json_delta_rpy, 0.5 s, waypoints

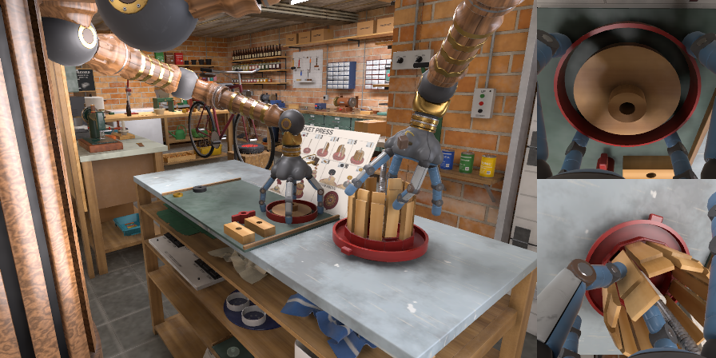R 644 -285 151, -23 15 -96, 54 84 0, 8, tips 0 -13 179, 120 0 176, -1 15 178, -115 0 177. L 651 91 29, 0 0 -100, 67 -74 0, 167, tips 0 95 179, 93 0 179, 0 -92 180, -94 0 180. Base. Camera -117 -721 439, 61 74 -27, 77 -64 -2

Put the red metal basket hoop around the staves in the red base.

{"right": {"position": {"x": 8.0, "y": -11.7, "z": -7.2}, "rotation": {"roll": 4.7, "pitch": 2.9, "yaw": 1.0}, "grip": 0.00, "thumb": {"thumb_x": 0.0, "thumb_y": 9.9, "thumb_z": -6.3}, "index": {"index_x": -0.1, "index_y": 0.0, "index_z": 0.1}, "middle": {"middle_x": 0.7, "middle_y": -13.7, "middle_z": -7.5}, "ring": {"ring_x": -0.7, "ring_y": 0.0, "ring_z": 0.1}}, "left": {"position": {"x": 0.1, "y": -0.4, "z": -0.2}, "rotation": {"roll": 0.0, "pitch": 0.1, "yaw": 0.0}, "grip": 0.78, "thumb": {"thumb_x": 0.0, "thumb_y": -10.4, "thumb_z": 1.5}, "index": {"index_x": -16.2, "index_y": 0.3, "index_z": 1.6}, "middle": {"middle_x": 0.0, "middle_y": 16.3, "middle_z": 1.8}, "ring": {"ring_x": 16.9, "ring_y": 0.5, "ring_z": 1.7}}}
